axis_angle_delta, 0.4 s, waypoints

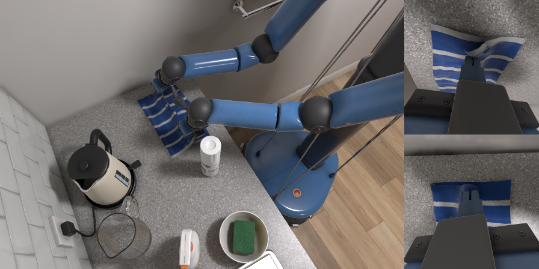R 579 -403 51, 16 -40 -90, -98 -19 -9, 2. L 567 -178 50, 10 -23 -97, 99 4 10, 2. Camera 727 248 971, -19 -39 -90, -88 48 -2

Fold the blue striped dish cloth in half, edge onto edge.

right position: -2.5 -0.4 -1.0; rotation: -0.09 -0.99 0.08 0.4; gripper: 0.4
left position: -3.2 -0.6 -1.0; rotation: -0.89 0.01 -0.45 0.2; gripper: 0.5
